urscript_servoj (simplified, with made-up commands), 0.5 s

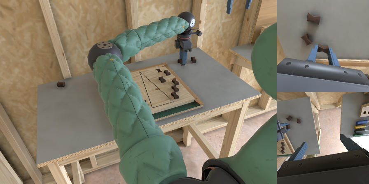R joints 134 64 -119 92 -72 101 -155, 744 -543 278, 0 0 -100, 0 -100 0, 110. L joints 98 -1 -95 72 -82 87 -36, 804 -276 48, 1 0 -100, -95 31 0, 33. Torso joints 526. Camera -42 360 641, 73 -32 -61, -44 -90 -6
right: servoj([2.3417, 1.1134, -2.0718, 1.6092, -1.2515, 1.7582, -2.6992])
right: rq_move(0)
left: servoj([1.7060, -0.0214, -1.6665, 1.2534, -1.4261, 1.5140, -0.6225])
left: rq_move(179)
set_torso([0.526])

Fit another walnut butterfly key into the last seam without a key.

right: servoj([2.3417, 1.1127, -2.0716, 1.6072, -1.2509, 1.7588, -2.7006])
left: servoj([1.7531, 0.1494, -1.6780, 1.4046, -1.3829, 1.5870, -0.4868])
left: rq_move(201)
set_torso([0.525])
